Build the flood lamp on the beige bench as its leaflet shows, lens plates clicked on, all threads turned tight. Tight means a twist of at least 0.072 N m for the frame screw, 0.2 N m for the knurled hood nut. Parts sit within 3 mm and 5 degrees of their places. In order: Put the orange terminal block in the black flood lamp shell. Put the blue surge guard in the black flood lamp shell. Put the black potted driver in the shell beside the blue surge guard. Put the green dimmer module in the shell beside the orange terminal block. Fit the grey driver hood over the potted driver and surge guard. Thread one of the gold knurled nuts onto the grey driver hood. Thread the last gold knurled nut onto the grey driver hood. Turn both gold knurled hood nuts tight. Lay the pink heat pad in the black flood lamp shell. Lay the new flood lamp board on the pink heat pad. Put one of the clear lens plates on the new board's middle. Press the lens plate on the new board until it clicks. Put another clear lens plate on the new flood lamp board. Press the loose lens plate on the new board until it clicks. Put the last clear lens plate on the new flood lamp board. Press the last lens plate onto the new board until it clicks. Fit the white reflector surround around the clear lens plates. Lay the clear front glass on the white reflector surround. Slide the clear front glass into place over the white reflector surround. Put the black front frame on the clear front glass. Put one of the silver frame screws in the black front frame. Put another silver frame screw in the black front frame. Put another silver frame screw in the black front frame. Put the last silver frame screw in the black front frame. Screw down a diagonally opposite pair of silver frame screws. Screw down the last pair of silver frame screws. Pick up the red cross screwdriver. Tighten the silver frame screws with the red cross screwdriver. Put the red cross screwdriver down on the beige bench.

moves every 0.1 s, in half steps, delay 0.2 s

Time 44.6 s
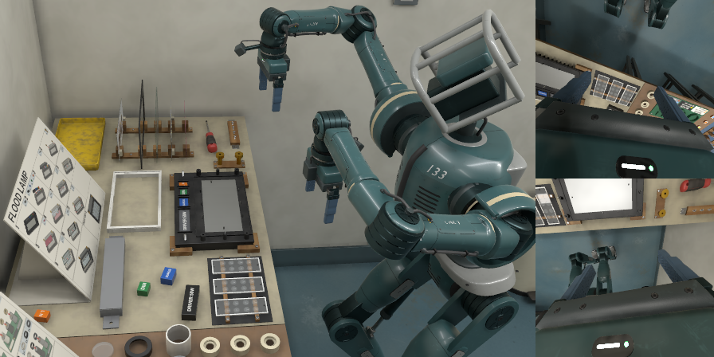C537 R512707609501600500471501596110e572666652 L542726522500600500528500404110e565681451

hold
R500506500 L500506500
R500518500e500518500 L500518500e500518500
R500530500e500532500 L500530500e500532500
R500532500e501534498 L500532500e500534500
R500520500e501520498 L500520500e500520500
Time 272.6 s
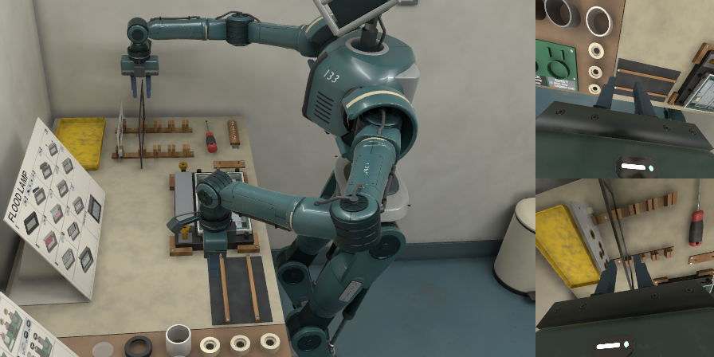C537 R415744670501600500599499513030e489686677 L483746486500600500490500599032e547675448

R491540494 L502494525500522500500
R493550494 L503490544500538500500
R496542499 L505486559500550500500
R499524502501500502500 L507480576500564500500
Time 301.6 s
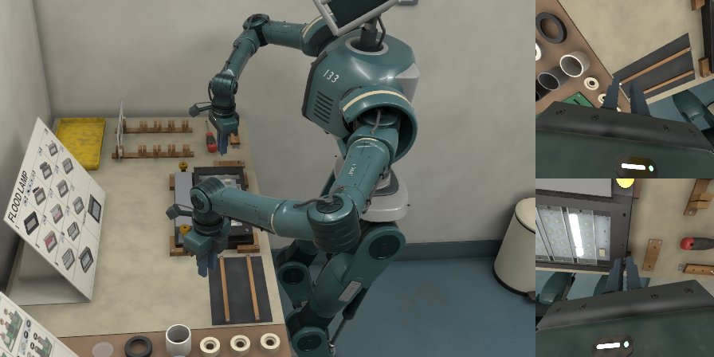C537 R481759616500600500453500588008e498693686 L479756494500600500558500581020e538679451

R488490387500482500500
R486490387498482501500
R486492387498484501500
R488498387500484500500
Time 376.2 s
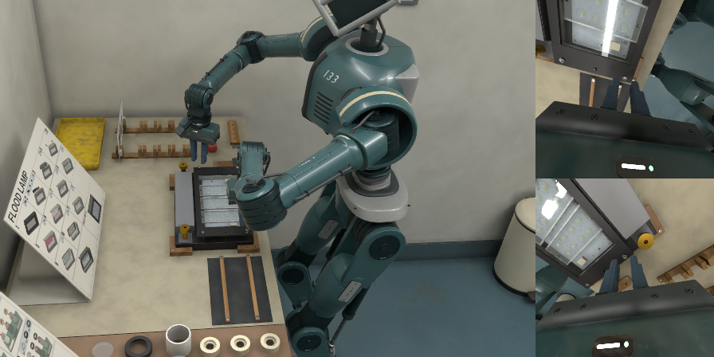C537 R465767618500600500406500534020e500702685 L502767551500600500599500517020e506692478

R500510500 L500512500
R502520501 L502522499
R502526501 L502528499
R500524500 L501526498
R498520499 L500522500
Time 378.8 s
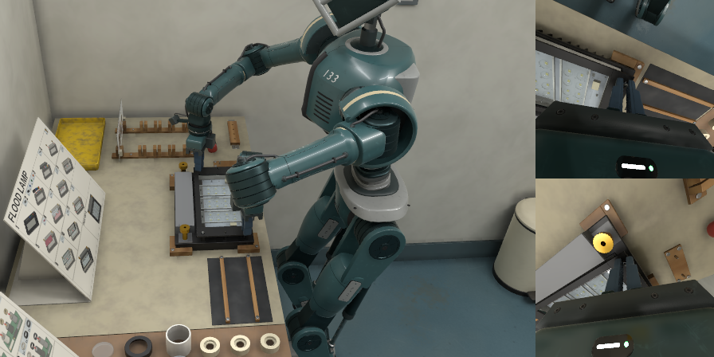C537 R465774618501600500541500591008e505713682 L502774551499600500506500400008e500681485

R501500502499614502500 L504500499498620499500e493482513
R501500502500614500500 L504500499498620499500
R501500502500608500500 L504500499498612499500
R501500502500570500500 L504500499498572499500
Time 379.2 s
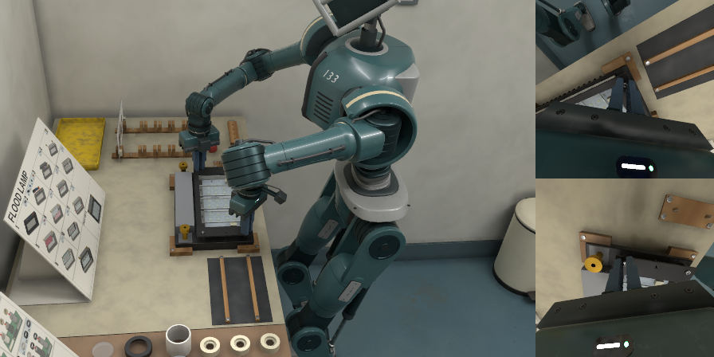C537 R465774618500600500595500532008e507717681 L502774551500600500429500430008e498676488

R501500502500528500500 L502500499498530499500
hold
hold
R501500502500498500510 L502500499500500500510
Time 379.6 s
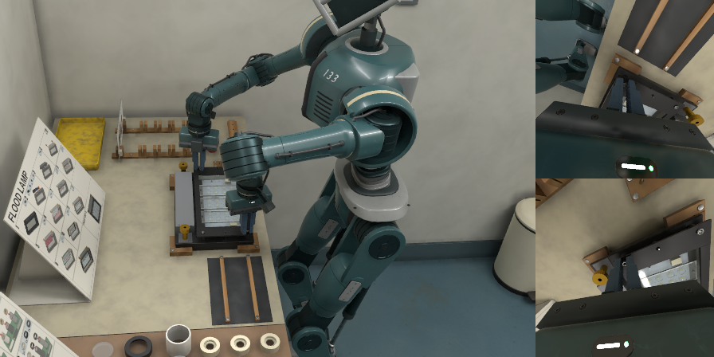C537 R465774618500600500600500490008e508719680 L502774551500600500406500466008e497673491

R501500502500498500508 L502500499500500500508
R501500502
hold
R500500500500492500500 L500500500500492500500
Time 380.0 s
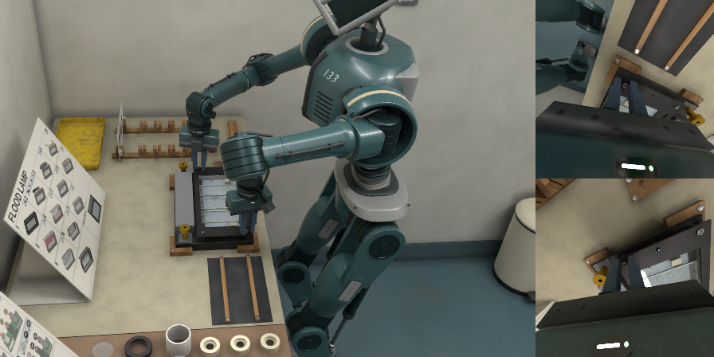C537 R465774618500600500600500491016e509719680 L502774551500600500406500466016e497673490

R500500500502454501500 L500500500500450500500
R500500500502412501500 L500500500500406500500
R501500498501390498500 L500500500500382500500
R500500500501386498500e483474508 L498500499499376502500
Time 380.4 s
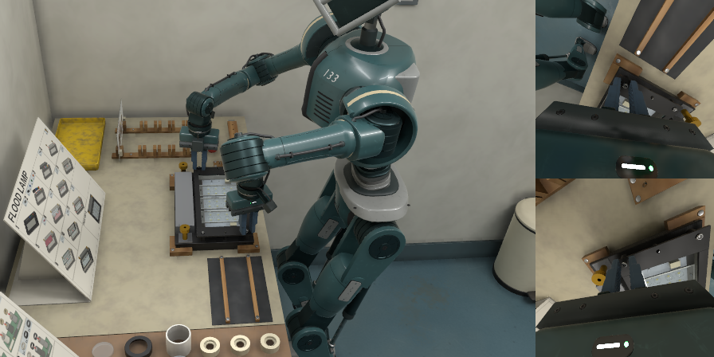C537 R465774619500600500599500512016e507718681 L502774551500600500416500445016e498676488

R500500500500384500500 L498500499499374502500
R500500500500384500500 L501500498502376501500
R501500498500384500500 L501500498502378501500
R498500499500384500500 L500500500500376500500
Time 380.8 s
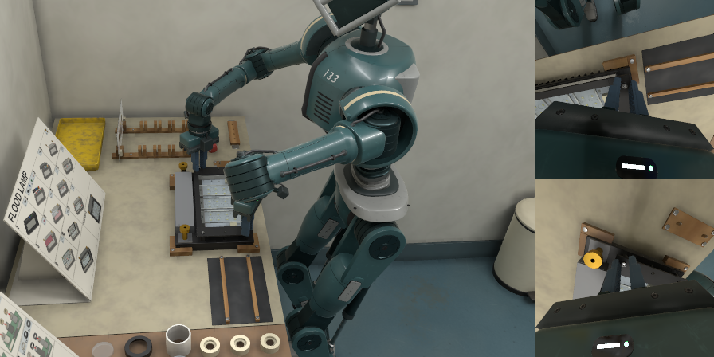C537 R465774619500600500559500581016e505713682 L502774551500600500489500401016e501684483

R500500500500384500500 L500500500500376500500
R500500500502386499500e485476502 L500502500502376501500
R500498500502384501500 L500502500501376502500
R498498499500384500500 L500500500499376502500e515530491
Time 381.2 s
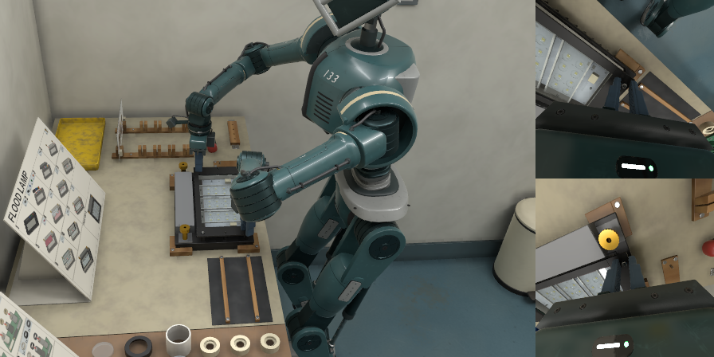C537 R465774618500600500480500598016e503709683 L502774551500600500570500429016e505692480

R500500500500384500500 L502500501500376500500
R500500500502386501500 L500500500500376500500
R500500500502386501500 L501500498502376501500
R501500498501384498500 L500500500501376502500
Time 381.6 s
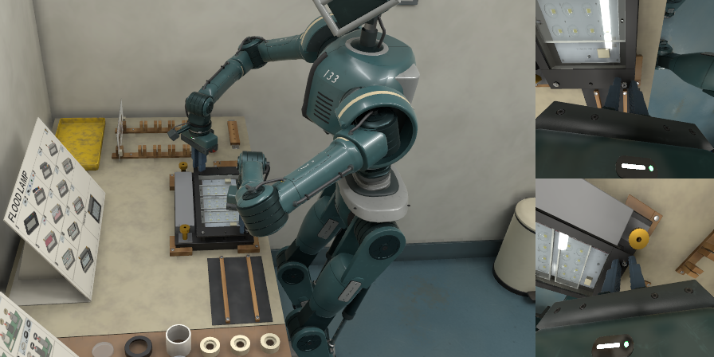C537 R465774619500600500414500551016e501705684 L502774551500600500599500510016e509699478

R500500500501384498500 L500502500499376502500e519532497
R500500500502384501500 L500502500500376500500
R500500500502384501500 L500500500500376500500
R500500500500384500500e490480499 L500500500500376500500
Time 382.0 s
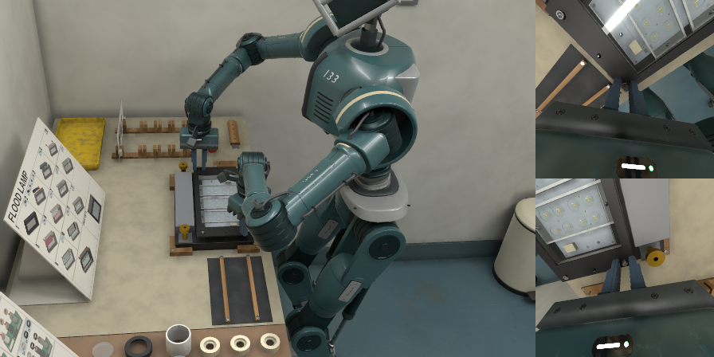C537 R465774618501600500404501472016e499702684 L502774550500600500555500583016e513706477

R500500500500384500500 L500500500499376502500
R500500500500384500500 L500500500499376502500e522532502
R500500500500386500500 L500500500501376502500
R498498499500386500500 L500502500502376501500
